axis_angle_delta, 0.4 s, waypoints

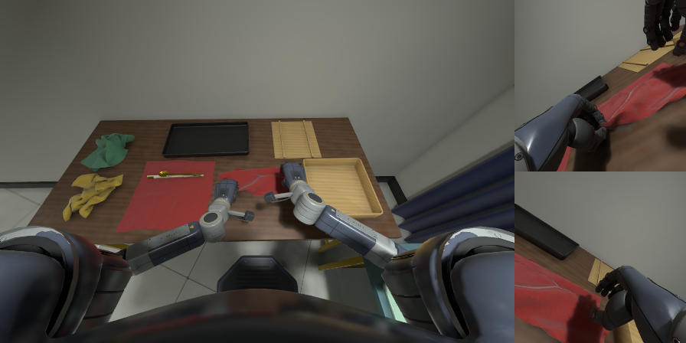R 454 -103 87, 39 10 -92, 92 0 39, 30, tips 14 25 124, 21 70 126, 4 70 125, -13 70 122, -27 72 109. L 420 92 27, 39 -10 -92, -92 0 -39, 0, tips 15 -43 122, 21 -56 124, 4 -55 124, -13 -60 121, -28 -54 109. Base. Head 0 57. Camera 102 0 674, 54 0 -84, 0 -100 0

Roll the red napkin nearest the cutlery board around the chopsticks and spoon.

right position: 0.0 0.0 0.0; rotation: 0.13 -0.92 -0.37 0.1; gripper: 3.1; thumb: 0.0 -0.1 0.0; index: 0.0 0.0 0.0; middle: 0.0 0.0 0.0; ring: 0.0 0.0 0.0; little: 0.0 0.1 0.0
left position: 0.0 0.0 0.0; gripper: 2.5; thumb: 0.0 1.7 0.2; index: 0.0 -1.3 0.1; middle: 0.0 -1.5 0.1; ring: 0.0 -0.9 0.1; little: -0.1 -1.5 0.0
base: 0.0 0.0 0.0
